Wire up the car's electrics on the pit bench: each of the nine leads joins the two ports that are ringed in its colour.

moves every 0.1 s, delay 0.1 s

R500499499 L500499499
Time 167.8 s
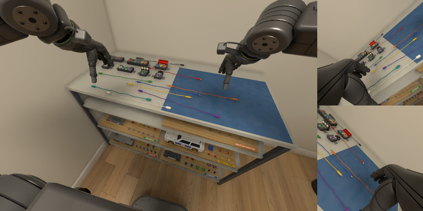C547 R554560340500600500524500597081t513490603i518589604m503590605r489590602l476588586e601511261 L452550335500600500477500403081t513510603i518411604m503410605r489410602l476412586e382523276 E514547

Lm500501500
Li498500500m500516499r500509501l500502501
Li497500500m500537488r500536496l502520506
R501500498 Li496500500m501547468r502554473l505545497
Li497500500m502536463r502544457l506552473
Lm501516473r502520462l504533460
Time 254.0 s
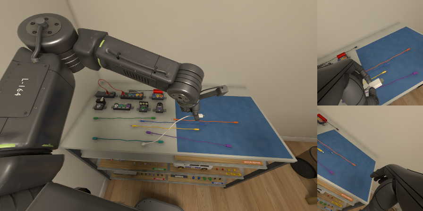C547 R615577276500600500523500597081t513490603i518589604m503590605r489590602l476588586e615562184 L530580316533590471495471404004t515473591i515452592m505462553r492464547l482465543e440522317 E514547

L499454500491501500500t502491496i502509495e495474487
L497459501491500500500t501494498i501506497l500500499e495477487
L491464504492500500500t501495498i501505497e491482489
L483470507493500500500i500505497e485485489
L470479513m500500501l500500501e473490489
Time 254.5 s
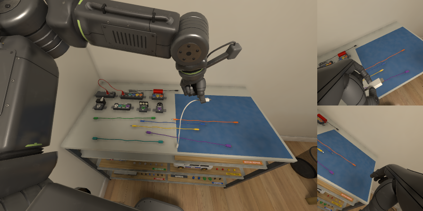C547 R615577276500600500523500597081t513490603i518589604m503590605r489590602l476588586e615562184 L528563317533586460494459409004t515473591i516452592m505462553r492464547l482465542e436512312 E514547

L458488519e463498490
L449495523
L445498525t501494498i501506497
L443500525t501493497i502507496e454512488
L443501525t501492496i502508495m500500499e457508484
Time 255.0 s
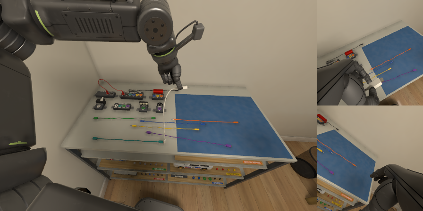C547 R615577276500600500523500597081t513490603i518589604m503590605r489590602l476588586e615562184 L509560326533585458494458410004t515473591i516452592m505462553r492464547l481465543e418515308 E514547

L443500525t501491496i502509495l500500499e459509482
L443500525t501490495i501510494e462513483
L445502525e466511482
L450503523e472510484
L465503516t501489495
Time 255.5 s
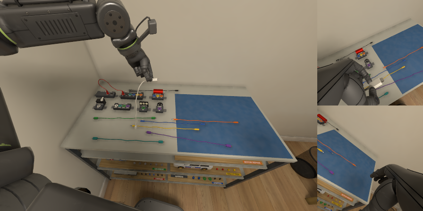C547 R615577276500600500523500597081t513490603i518589604m503590605r489590602l476588586e615562184 L486561337533585458494458410004t515473590i516452592m505462552r492464547l481465542e402519300 E514547

hold
hold
L499500499t501492497i501508496
Lt501495498i501505497
Lt500495498
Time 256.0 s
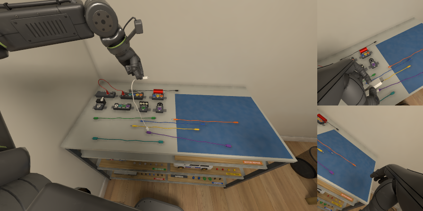C547 R615577276500600500523500597081t513490603i518589604m503590605r489590602l476588586e615562184 L481561339533585458494458410004t516473591i515452592m505462552r492464547l481465542e399520299 E514547

Lm500500501l501500501
hold
hold
hold
hold
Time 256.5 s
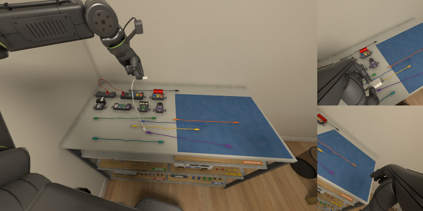C547 R615577276500600500523500597081t513490603i518589604m503590605r489590602l476588586e615562184 L481561339533585458494458410004t515473591i516452592m505462553r492464547l482465543e399520299 E514547

L492509502502501502500
L485520505505501503500
L483532507507502504500
L483538507508502505500
L479540509508502506500
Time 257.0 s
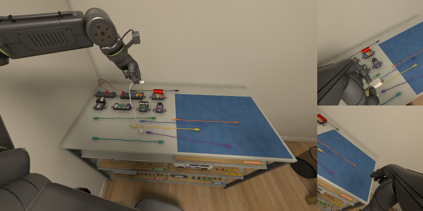C547 R615577276500600500523500597081t513490603i518589604m503590605r489590602l476588586e615562184 L477570342528589463494463407004t515473591i516452592m505462553r492464547l482465543e396524298 E514547

L471538514509502506500i501506497e486516494
L461536519509502506500i501505497e482519490
L453534523509502505500t501494498i501506497e481519487
L448533526509502505500t501493497i501507496m500500499e479526486
L446533527509502506500t501492497i501508496e480529486
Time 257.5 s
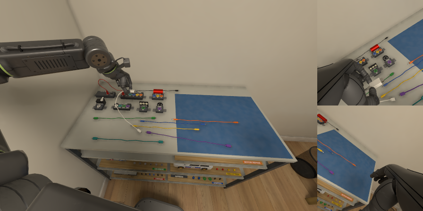C547 R615577276500600500523500597081t513490603i518589604m503590605r489590602l476588586e615562184 L458588352519595475493476403004t515473591i516452592m505462553r492464547l482465543e389533294 E514547

L445533527509502506500t501491496i502509495
L446533527509502507500t501490495i502510494
L447532526508502508500t501489495
L449532524508502511500
L451530522507502515500l500500499
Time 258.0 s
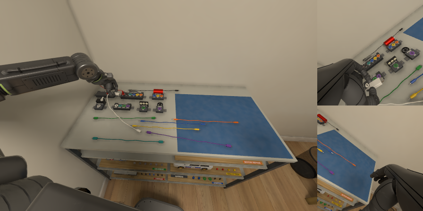C547 R616576276500600500523500597081t513490603i518589604m503590605r489590602l476588586e615562184 L436602363507599486492486401004t515473591i516452592m505462552r492464547l482465543e383542289 E514547

L453530520507502520500
L456529519506502523500e502511505
L457529518506502524500
L457529518506502524500
L457529518506502524500
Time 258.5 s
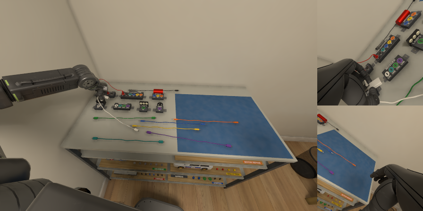C547 R615576276500600500523500597081t513490603i518589604m503590605r489590602l476588586e615562184 L415614372475597494492492401004t516473591i516452592m505462552r492464547l482465542e384547291 E514547

L457530518506502524500
L457530518506502524500e509513513
L457530517507502524500
L458530518507502524500
L461530518506502524500e515521515
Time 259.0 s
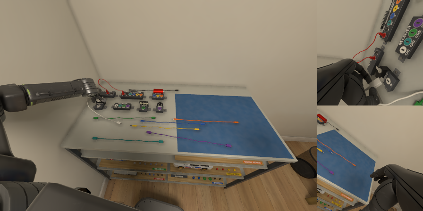C547 R615576276500600500523500597081t513490603i518589604m503590605r489590602l476588586e615562185 L396627380443582503491497400004t516473591i516452592m505462552r492464547l482465542e388552296 E514547

L466531518506502522500
L476531517504502515500
L485531516
L494526517
L499521517501500501500
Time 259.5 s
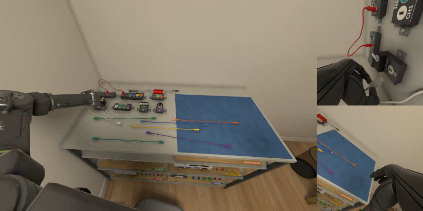C547 R616577276500600500523500597081t513490603i518589604m503590605r489590602l476588586e615562184 L387640388430571507490499401004t516473591i516452592m505462552r492464547l482465542e395562303 E514547

L502512512
L502505506
Lt501491496i502509495
Lt500494497i501506497
Lt500495498i500505497
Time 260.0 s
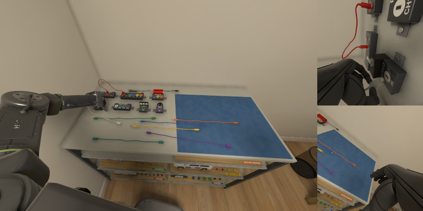C547 R615577276500600500523500597081t513490603i518589604m503590605r489590602l476588586e615562184 L387643390430571507490500401004t515473590i517452592m505462552r492464547l482465542e399565306 E514547

Ll500500501
Lm500500501
hold
L500500499
hold
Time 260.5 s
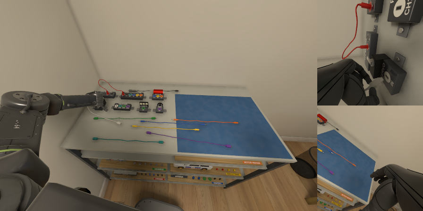C547 R615577276500600500523500597081t513490603i518589604m503590605r489590602l476588586e615562184 L387643390430571507490500401004t515473591i515452592m505462553r492464547l481465543e399565306 E514547

hold
hold
hold
L500499499
hold
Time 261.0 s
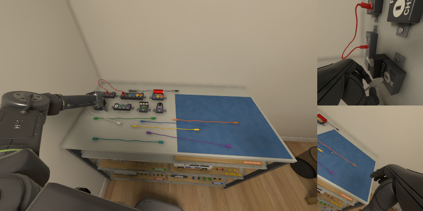C547 R615577276500600500523500597081t513490603i518589604m503590605r489590602l476588586e615562184 L387643390430571507490500401004t515473591i515452592m505462553r492464547l481465543e399565306 E514547

hold
hold
hold
hold
hold
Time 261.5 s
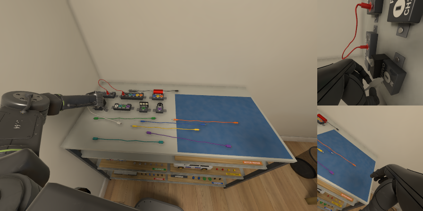C547 R615577276500600500523500597081t513490603i518589604m503590605r489590602l476588586e615562184 L387643390430571507490500401004t515473591i515452592m505462553r492464547l481465543e399565306 E514547

hold
hold
L502502497502500500500
L504505496504500499500t500497499i501504498m500501501r500501501
L502506497l501500501
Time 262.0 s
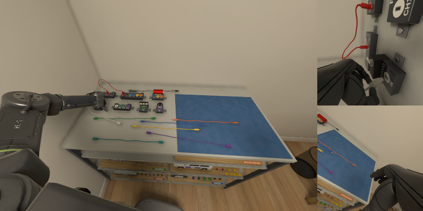C547 R615577276500600500523500597081t513490603i518589604m503590605r489590602l476588586e615562184 L388643390430571508490502401004t515473591i515452592m505462554r492464547l481465543e399565306 E514547

L498505500m500501502r500501502l501501502
L496503502
L496502503i500503499m500500502r500500502
L498502501l500500501
L500502500
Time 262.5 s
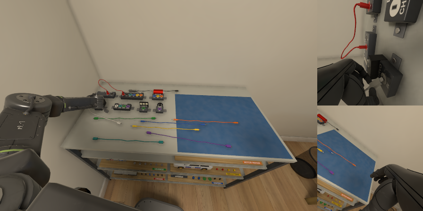C547 R615577276500600500523500597081t513490603i518589604m503590605r489590602l476588586e615562184 L387645391431571510490503401003t515473591i515451592m505463556r492465550l482466545e400567306 E514547

L502502498
L503501498
L504499498
L506498499
L507497499i501504498
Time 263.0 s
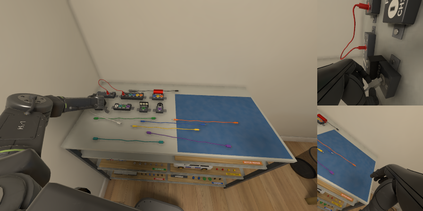C547 R616577276500600500523500597081t513490603i518589604m503590605r489590602l476588586e615562184 L389645390431571510490504401003t514473591i515451592m505463556r492465550l482466546e400567306 E514547

L507498499t502496498i501505497
L507498498t502495498i501506497m500500499r499500499l500500499
L507499498
Lm500500498r500500498l500499498
L503500499
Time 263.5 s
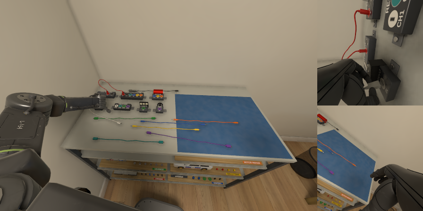C547 R615577276500600500523500597081t513490603i518589604m503590605r489590602l476588586e615562184 L391645390431571510490503401003t515473590i515452592m505463555r492465549l482465544e400567306 E514547

hold
hold
hold
hold
hold
